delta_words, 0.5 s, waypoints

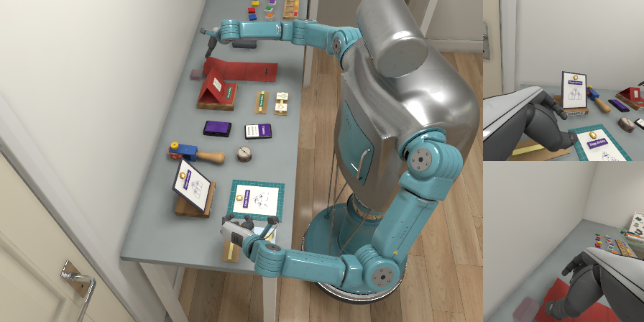R -184 1030 1397, -50 87 5, 10 0 99, 38, tips 15 10 124, 15 83 126, 6 43 74. L -59 1052 620, 11 58 81, 99 0 -13, 17, tips 15 -24 124, 15 -69 125, 7 -44 74. Base. Camera 1157, -4 78 62, 100 5 0

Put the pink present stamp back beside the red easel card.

done
